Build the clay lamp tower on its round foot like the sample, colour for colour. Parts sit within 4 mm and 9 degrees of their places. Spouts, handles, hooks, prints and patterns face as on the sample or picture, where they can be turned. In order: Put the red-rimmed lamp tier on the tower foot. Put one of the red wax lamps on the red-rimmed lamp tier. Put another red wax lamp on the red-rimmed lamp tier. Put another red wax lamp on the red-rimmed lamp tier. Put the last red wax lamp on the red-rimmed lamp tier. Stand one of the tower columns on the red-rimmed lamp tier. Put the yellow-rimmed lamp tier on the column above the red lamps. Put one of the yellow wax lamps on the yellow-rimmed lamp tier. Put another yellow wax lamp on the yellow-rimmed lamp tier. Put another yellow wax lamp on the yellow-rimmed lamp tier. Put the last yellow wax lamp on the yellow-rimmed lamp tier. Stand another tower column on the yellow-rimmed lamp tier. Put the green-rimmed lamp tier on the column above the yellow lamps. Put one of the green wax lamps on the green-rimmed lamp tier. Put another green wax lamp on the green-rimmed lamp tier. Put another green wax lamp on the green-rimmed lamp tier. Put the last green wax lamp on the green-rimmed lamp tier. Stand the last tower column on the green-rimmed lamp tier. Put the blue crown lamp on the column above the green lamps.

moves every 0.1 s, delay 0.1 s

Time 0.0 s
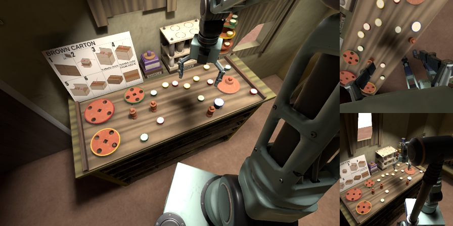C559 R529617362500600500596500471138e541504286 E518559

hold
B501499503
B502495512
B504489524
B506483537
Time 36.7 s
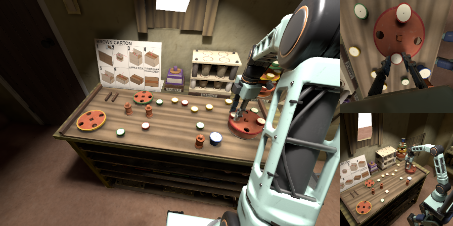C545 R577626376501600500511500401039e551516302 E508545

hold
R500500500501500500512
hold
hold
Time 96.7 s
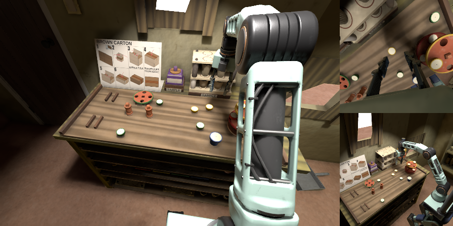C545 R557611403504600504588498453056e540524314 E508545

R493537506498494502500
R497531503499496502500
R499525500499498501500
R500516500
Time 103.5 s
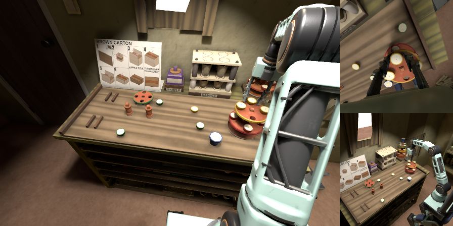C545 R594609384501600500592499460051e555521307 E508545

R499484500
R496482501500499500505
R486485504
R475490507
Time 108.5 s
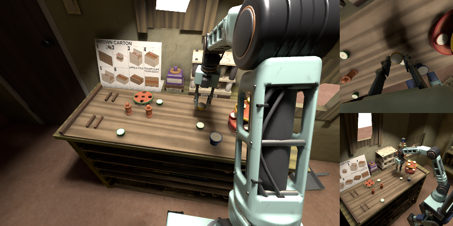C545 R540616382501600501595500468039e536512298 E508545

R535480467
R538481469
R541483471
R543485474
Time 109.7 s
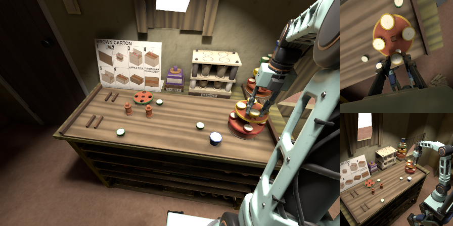C545 R586604359500600500595499468039e547507286 E508545

R501503501
R500502501
hold
hold
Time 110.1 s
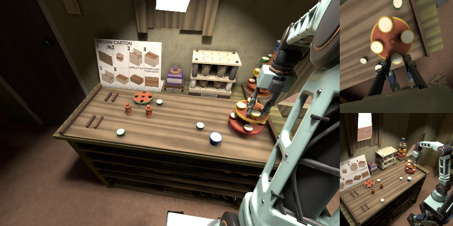C545 R587605360500600500595500468039e547508287 E508545

hold
R500501500
R501503500
R501505499
R501506499
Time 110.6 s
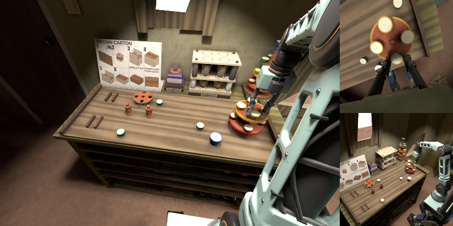C545 R587607360500600500595500468039e548508287 E508545

R500505500
R500504501
R500502500
R500501500
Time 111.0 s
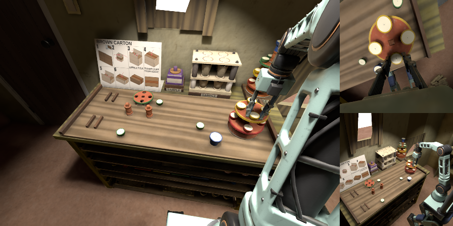C545 R587608360500600500595500468039e548508288 E508545

hold
hold
R500501500500500500512
hold
R500500500
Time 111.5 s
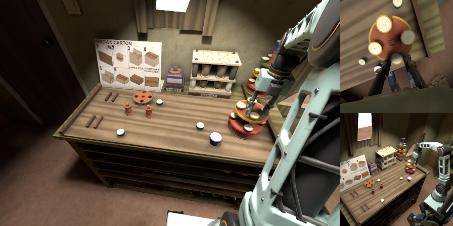C545 R587609360500600500595500468041e548508288 E508545

hold
hold
hold
R500495500
R500490500
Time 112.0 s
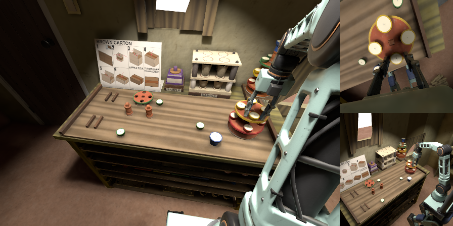C545 R587609360500600500595500468051e548508288 E508545

R498485500500499500500
R495484501
R486488504500498500500
R475494508500497500500
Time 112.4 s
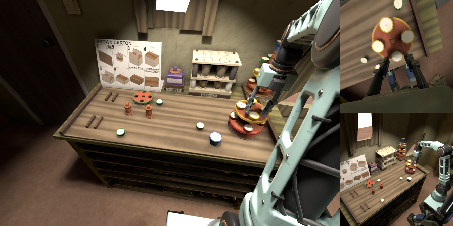C545 R586603360500600500595500469051e547507286 E508545

R463498511500496500500
R455501513500495500500
R451504514500495500500
R451505514500495500500
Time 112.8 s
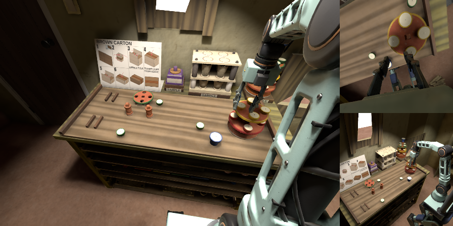C545 R572601364501600500597499474051e543507285 E508545

R450506514500494500500
R449506514500494501500
R451507514500495501500
R450507514501495501500
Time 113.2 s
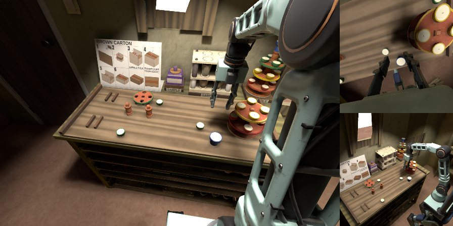C545 R550604370501600500598499482051e539507287 E508545

R450507515501494500500
R451507514500494500500
R451508514500494501500
R450508514500494501500
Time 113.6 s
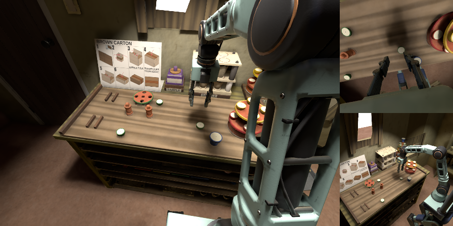C545 R528607376501600500600499491051e533510293 E508545

R450508514500495501500
R450508514501495501500
R451509514501495500500
R450509514501494500500
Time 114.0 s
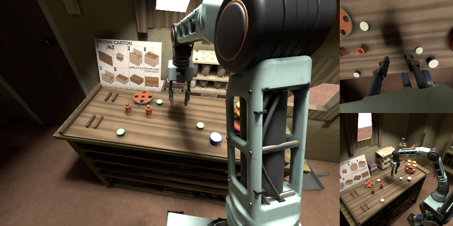C545 R507610382501600500600499499051e526515300 E508545

R452509514500494501500
R455509513500495501500
R459509512501496501500
R465508510501496500500
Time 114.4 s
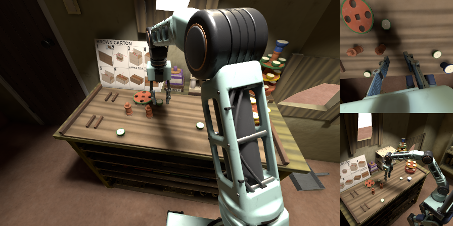C545 R485614388501600500600499507051e517523309 E508545

R473507508
R478507506500499501500
R487506504
R493505503
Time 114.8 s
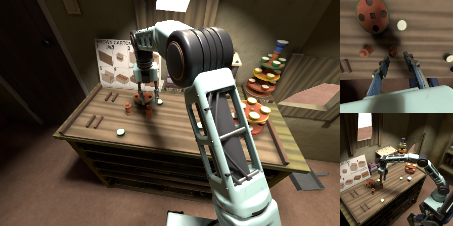C545 R473618391501600500599499511051e511530314 E508545

R497503501
hold
hold
hold
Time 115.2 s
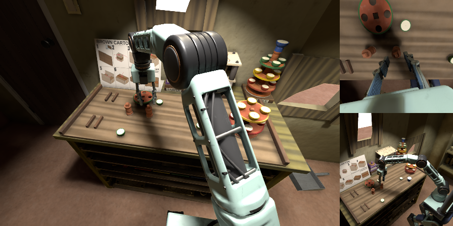C545 R471619392500600500599500511051e510531315 E508545

R500504500
R500508500
R500515500
R500519501
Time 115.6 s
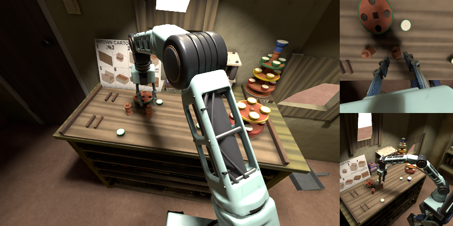C545 R471621392500600500599500511051e510531316 E508545

R500520501
R500518500
R500516500
R500513500
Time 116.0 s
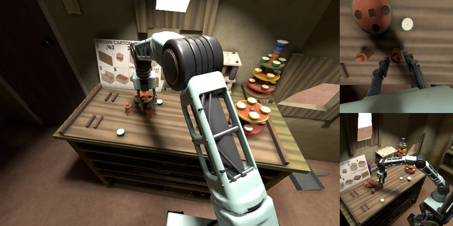C545 R471629392500600500599500511051e509533317 E508545

R500510500
R500508500
R500505500
R500503500500500500473
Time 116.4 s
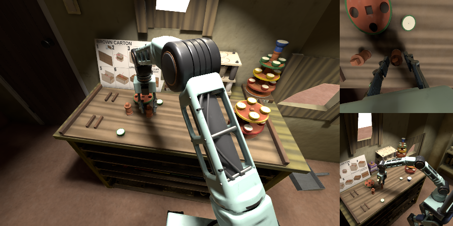C545 R470634392500600500599500511051e509535318 E508545

hold
R500501500
hold
hold
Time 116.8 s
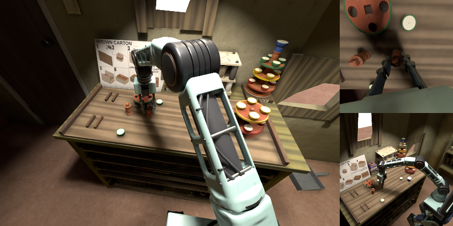C545 R470635392500600500599500511035e509535319 E508545

R500495500
R501489499
R504479499500501500500
R509471499500503500500
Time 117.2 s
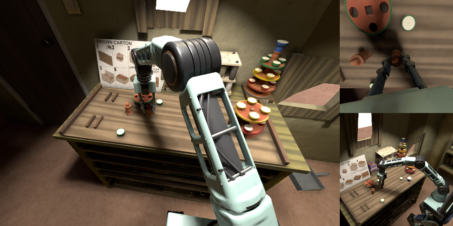C545 R471632392500600500599500511034e509534318 E508545

R522467497500505500500
R534468494500506499500
R543471492500506500500
R546474492500506500500
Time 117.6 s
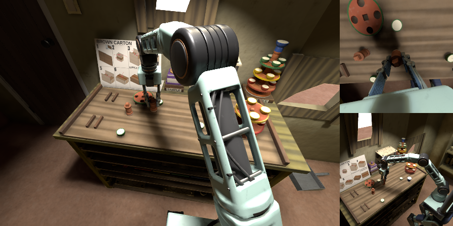C545 R480619391500600501600499504034e514527313 E508545

R549477492499507500500
R549479491499507499500
R550481491500506499500
R549481491500506499500
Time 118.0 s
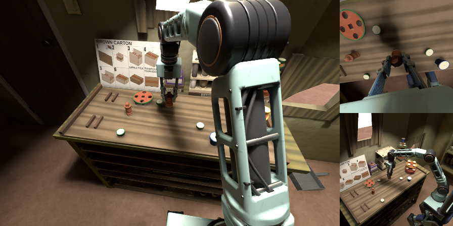C545 R500609387500600501600500494034e524518305 E508545

R550482491499507500500
R550483492499507500500
R551484492500506499500
R551484491500506499500
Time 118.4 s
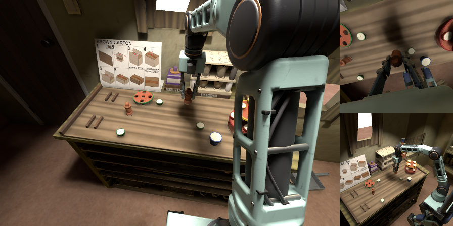C545 R522602383500600501599500485034e532513298 E508545

R552486491499506499500
R552487491499506500500
R551487491500507500500
R551487491500507499500
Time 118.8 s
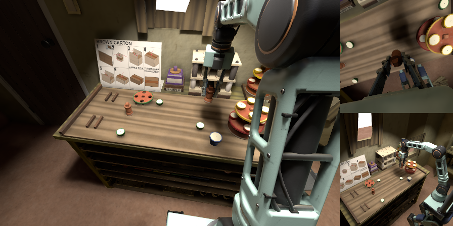C545 R545595380500600500597500476034e538510293 E508545

R552489491500506499500
R553491491500506500500
R552492491500507500500
R550495491500506499500
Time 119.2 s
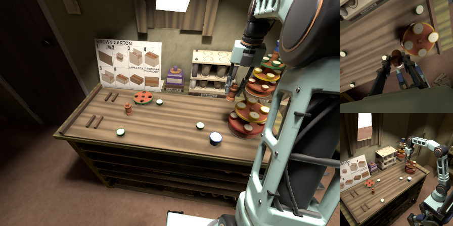C545 R567590376500600500594500466034e544510292 E508545

R543500493500505499500
R536504494500505499500
R526510496
R516514497e502503506
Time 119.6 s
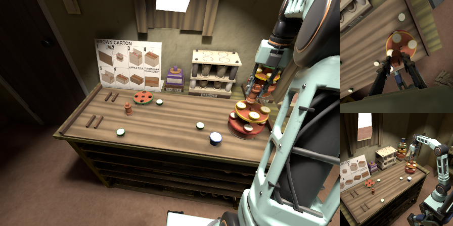C545 R586590373500600500591500458034e549511293 E508545

R507513499500501500500
R502508500
R500504499
hold
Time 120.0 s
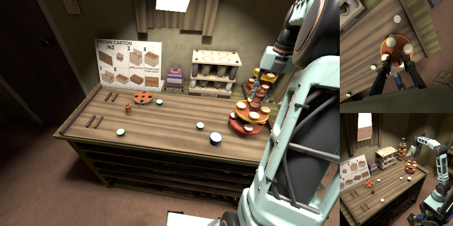C545 R591595372501600500590500457034e550512295 E508545

hold
hold
R500500501
hold
R499502500
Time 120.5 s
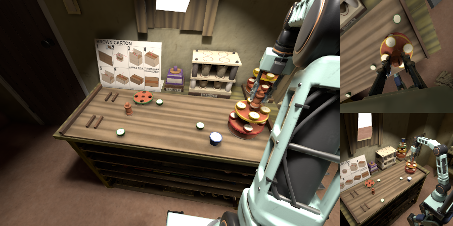C545 R591596372501600500590499457034e550512295 E508545

R499504499500499500500
R499505499
R500505500
R500506500
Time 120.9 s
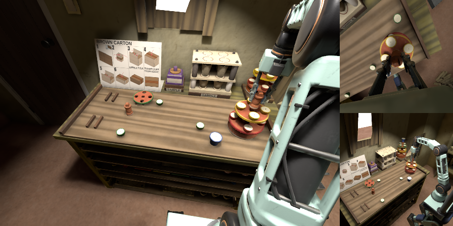C545 R591597372501600500591499458034e550512295 E508545

R499506500
R499505500
R500505500
R501506500
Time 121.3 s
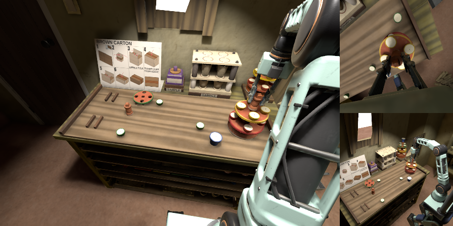C545 R590600372501600500591499458034e550512296 E508545

R500505500
R499505500
R499504500
R500503500
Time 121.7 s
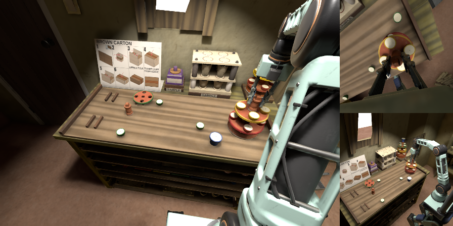C545 R590602372501600500591499458034e550512296 E508545

hold
hold
R500502500500500500513
hold
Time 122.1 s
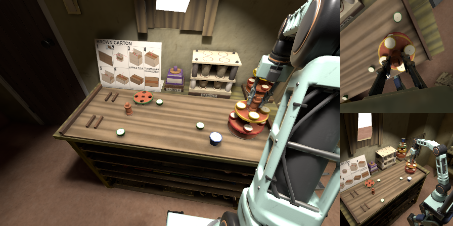C545 R591603372501600500591500458034e550513296 E508545

hold
hold
R500499500
hold
hold
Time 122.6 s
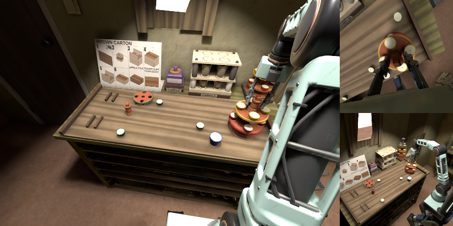C545 R590603372501600500591500458048e550513296 E508545

hold
R500495500
R500488500
R500478500
R500470500
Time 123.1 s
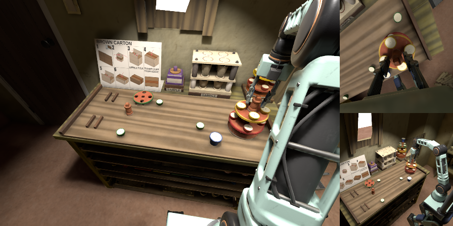C545 R590600372501600500591500458048e550512296 E508545

R498468501500499500500
R495471502501498500523
R486479506502498499500
R476487510503498499500
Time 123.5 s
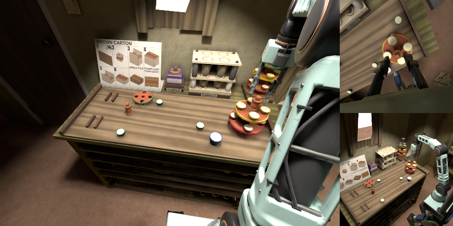C545 R589587372501600501591500459048e549511293 E508545

R464496516504497499500
R456503519505496499500
R452508520505496499500
R451511520505496499500
